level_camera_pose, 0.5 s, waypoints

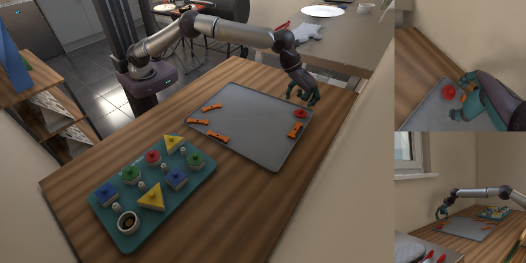R 367 482 610, -1 100 0, 82 1 -57, 65, tips 15 7 124, 23 87 126, 7 87 126, -10 40 66, -21 39 60. Base. Camera 564, -5 72 69, 100 7 0
R592620402499600500582501443065t500500500i500500500m500500500r500500500l500500500 B500500500

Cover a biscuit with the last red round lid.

R593633403500600501584500446065l501500500
